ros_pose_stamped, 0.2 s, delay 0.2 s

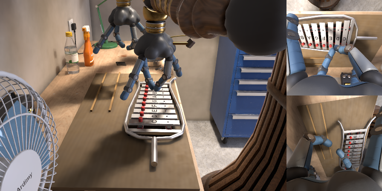R 626 -167 188, -2 -1 -100, -62 78 0, 26, tips 0 -23 163, 146 0 158, 0 23 163, -146 0 157. L 507 155 153, 0 0 -100, -71 70 0, 0, tips 0 10 178, 132 0 168, 0 -7 178, -133 0 168. Base. Camera 534 932 499, 1 -90 -44, -100 -1 0
right_pose: {position: {x: 0.6262, y: -0.1665, z: 0.1879}, orientation: {x: 0.329, y: -0.944, z: 0.003, w: 0.011}}
right_gripper: {position: 0.0258}
right_thumb: {thumb_x: 0.0000, thumb_y: -0.0225, thumb_z: 0.1633}
right_index: {index_x: 0.1458, index_y: 0.0000, index_z: 0.1578}
right_middle: {middle_x: -0.0002, middle_y: 0.0229, middle_z: 0.1632}
right_ring: {ring_x: -0.1462, ring_y: 0.0000, ring_z: 0.1572}
left_pose: {position: {x: 0.5073, y: 0.1546, z: 0.1528}, orientation: {x: 0.385, y: -0.923, z: -0.001, w: 0.002}}
left_gripper: {position: 0.0000}
left_thumb: {thumb_x: 0.0000, thumb_y: 0.0097, thumb_z: 0.1783}
left_index: {index_x: 0.1315, index_y: -0.0003, index_z: 0.1685}
left_middle: {middle_x: 0.0000, middle_y: -0.0067, middle_z: 0.1784}
left_ring: {ring_x: -0.1329, ring_y: -0.0001, ring_z: 0.1683}
base: {forward: 0.0000, left: 0.0000, turn_left: 0.000}

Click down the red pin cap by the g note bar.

right_pose: {position: {x: 0.6555, y: -0.2445, z: 0.1870}, orientation: {x: 0.329, y: -0.944, z: 0.002, w: 0.003}}
right_gripper: {position: 0.0262}
right_thumb: {thumb_x: 0.0000, thumb_y: -0.0226, thumb_z: 0.1634}
right_index: {index_x: 0.1450, index_y: 0.0000, index_z: 0.1581}
right_middle: {middle_x: -0.0003, middle_y: 0.0230, middle_z: 0.1631}
right_ring: {ring_x: -0.1471, ring_y: 0.0000, ring_z: 0.1570}
left_pose: {position: {x: 0.5332, y: 0.0767, z: 0.1212}, orientation: {x: 0.384, y: -0.923, z: 0.003, w: 0.000}}
left_thumb: {thumb_x: 0.0000, thumb_y: 0.0071, thumb_z: 0.1768}
left_index: {index_x: 0.1317, index_y: -0.0003, index_z: 0.1684}
left_middle: {middle_x: 0.0000, middle_y: -0.0035, middle_z: 0.1765}
left_ring: {ring_x: -0.1373, ring_y: -0.0001, ring_z: 0.1647}
